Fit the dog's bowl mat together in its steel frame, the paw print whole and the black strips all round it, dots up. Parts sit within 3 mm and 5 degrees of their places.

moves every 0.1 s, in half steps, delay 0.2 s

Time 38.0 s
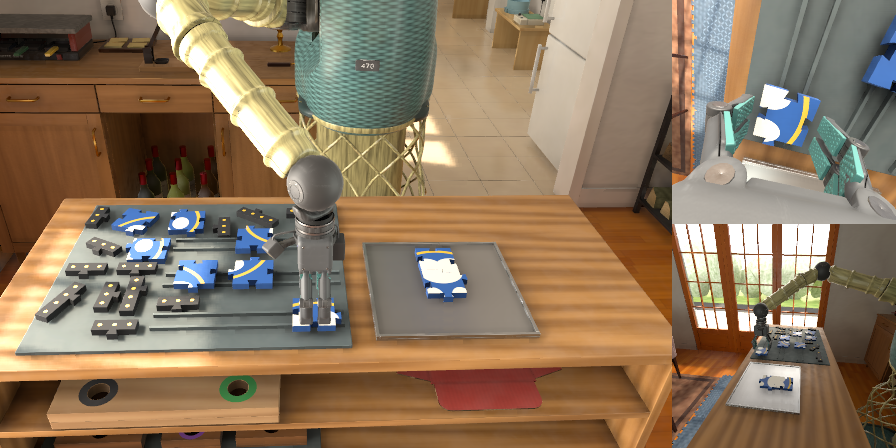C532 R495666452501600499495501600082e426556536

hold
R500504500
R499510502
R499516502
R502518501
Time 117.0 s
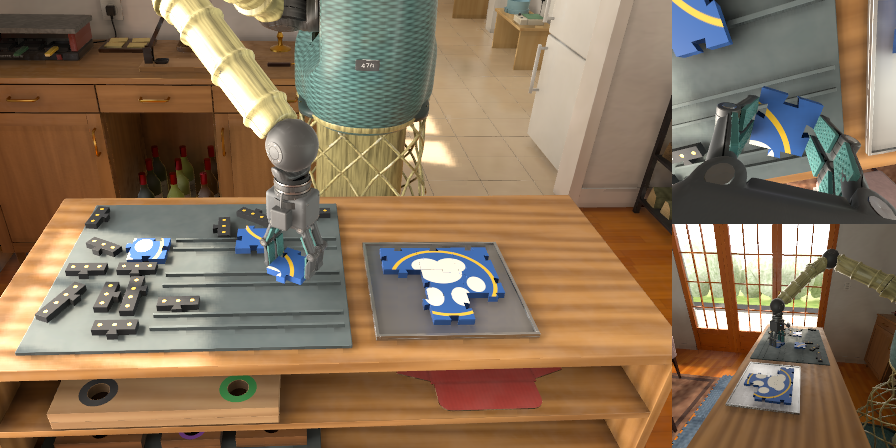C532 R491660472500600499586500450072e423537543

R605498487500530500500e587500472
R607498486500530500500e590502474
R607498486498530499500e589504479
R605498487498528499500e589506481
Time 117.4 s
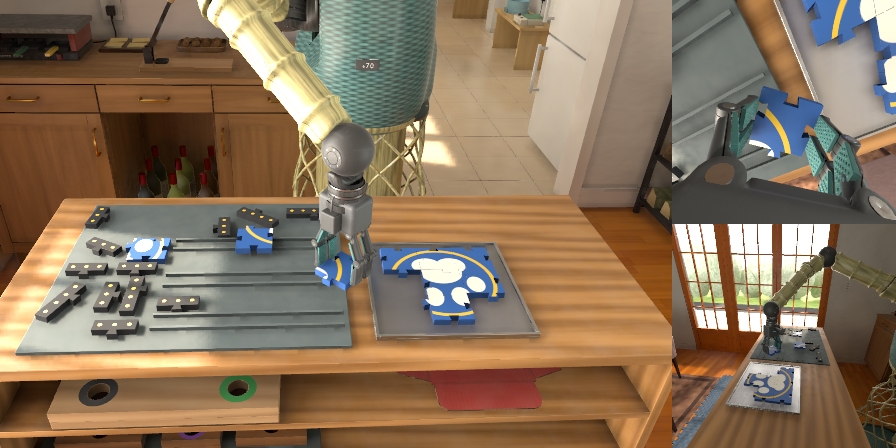C532 R514660470500600500572500431072e442537537

R604500489498528499500e591510483
R604500486498530499500e590512487
R604498486500530500500e593516490
R600498488499530502500e590518493
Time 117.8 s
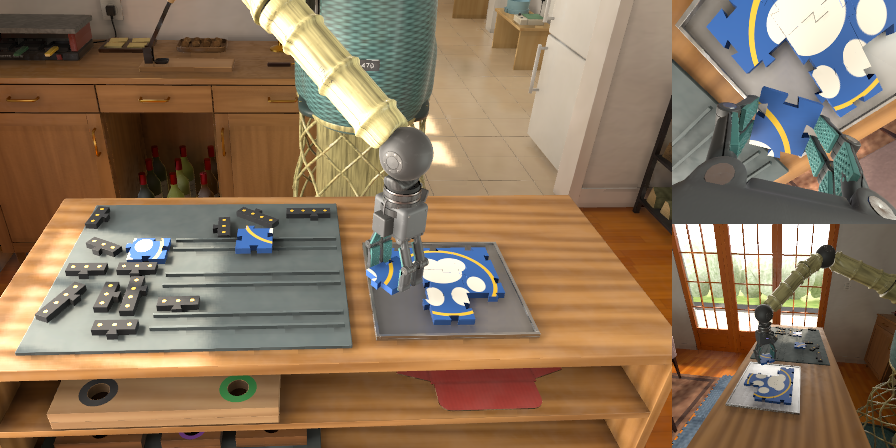C532 R537660467501600500555499416072e462539533

R594500488497530500500e583518495
R587504490498528499500e578520498
R576508491498528499500e571520500
R566516493498530499500e564524499
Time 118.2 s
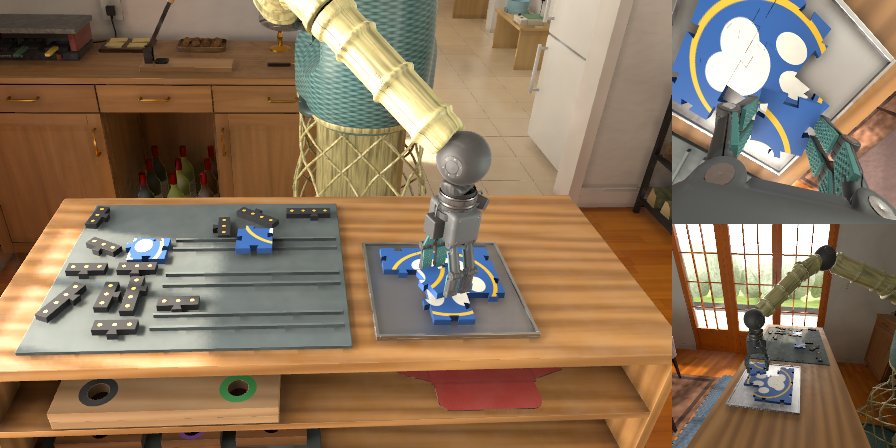C532 R559660464500600499534499406072e481544532

R553520493498528499500e554526498
R544526495498524499500e545528499
R534526494500520500500
R521520497500512500500
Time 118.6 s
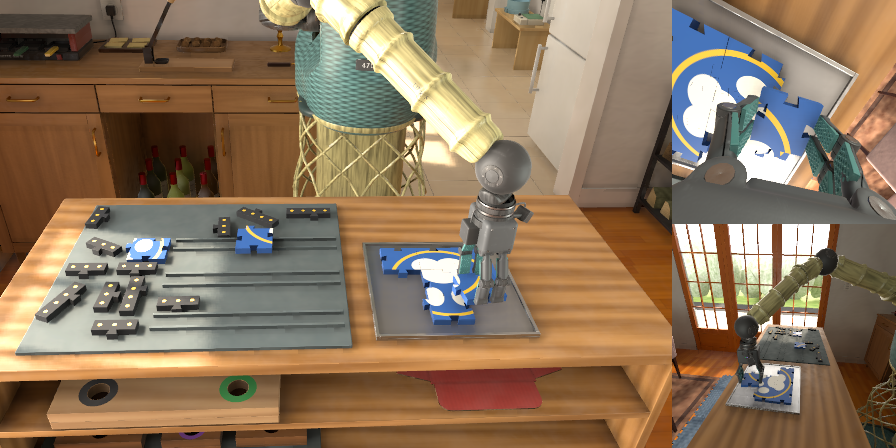C532 R572664462501600499513499401072e494550532

R514514499498506499500
R506506500
R502502501
R500500500
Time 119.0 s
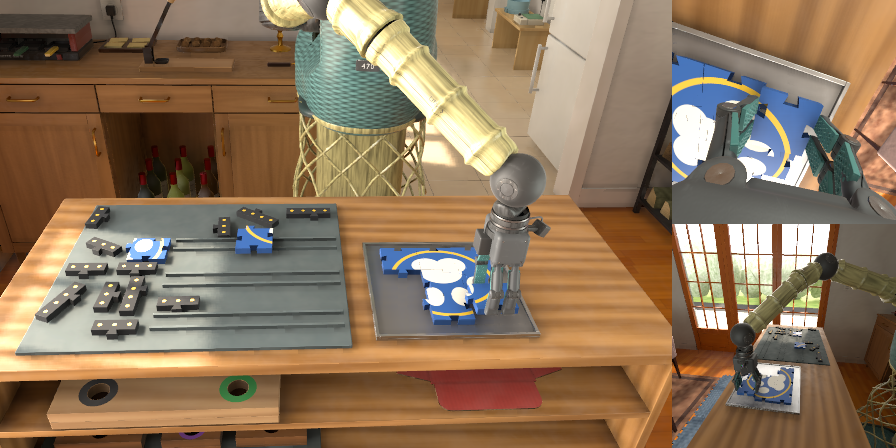C532 R577669462501600499505499400072e498553532

hold
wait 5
R498500499
hold
hold
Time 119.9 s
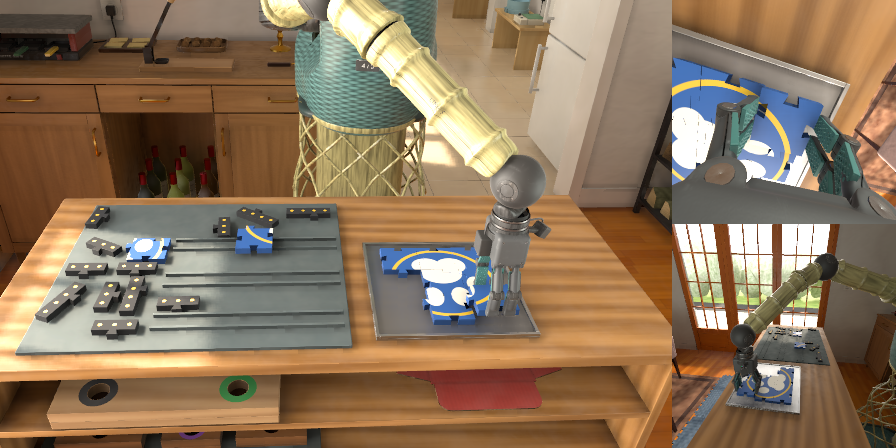C532 R577669461501600499505499400072e498553532

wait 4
R500500503
R499504504499500502500
hold
R499504502
R500506500
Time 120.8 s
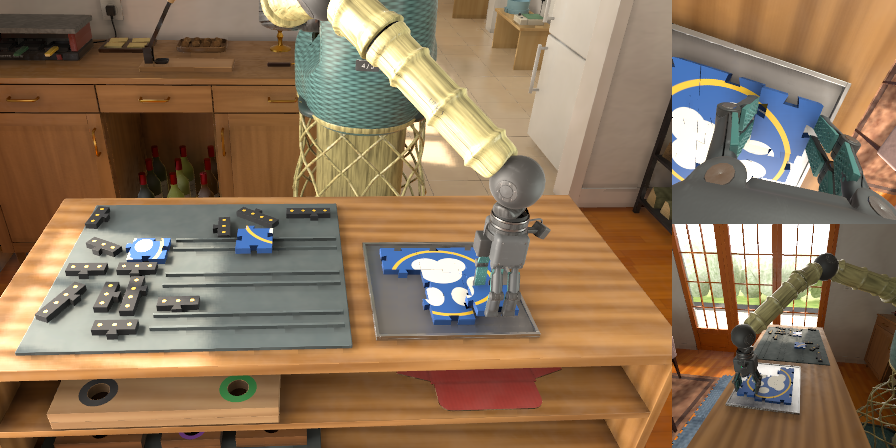C532 R577670462501600498505498400072e498553532

R500508500
R502506501
R502506501
hold
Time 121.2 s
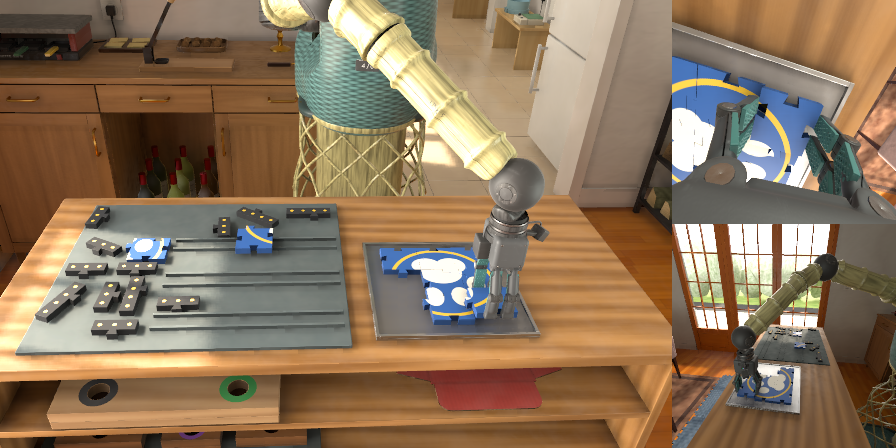C532 R576671462501600499505499400072e498554532

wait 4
R500502500
R500498500
R500494500
R502492501
R502494501500502500500
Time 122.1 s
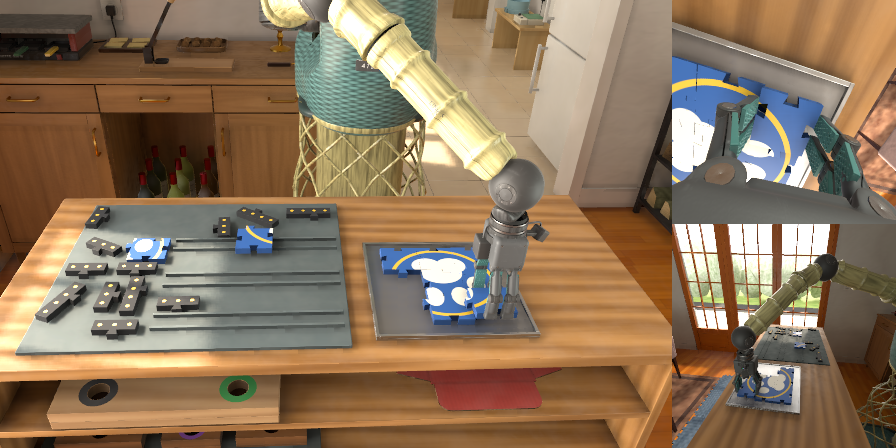C532 R577670462501600498505498400072e498553532

R500500500
R500504500
R500506500
R500506500
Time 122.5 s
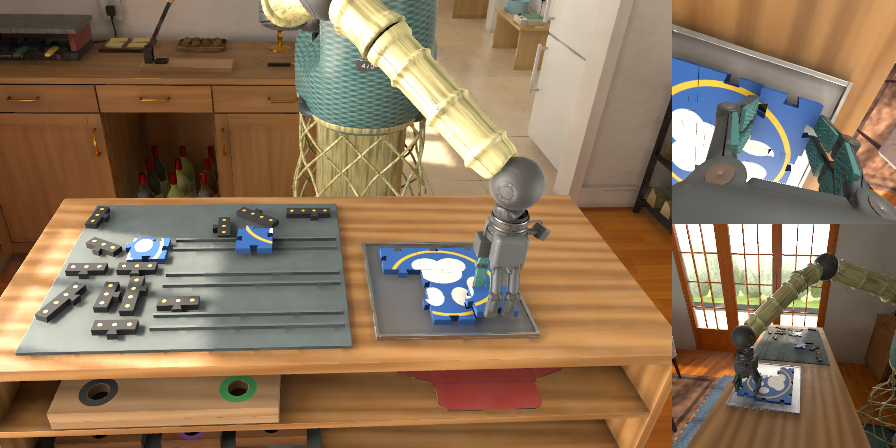C532 R577670462501600499504499400072e499553532

R500506500
hold
hold
hold
hold
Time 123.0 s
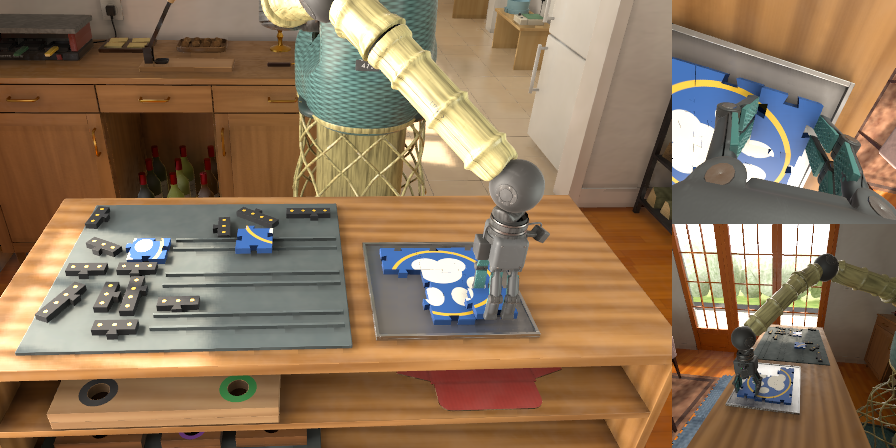C532 R577671462501600499504498400072e499554532

hold
R502500501
R502496501
R499492502
R499490502e491498498
R500492500500498500500
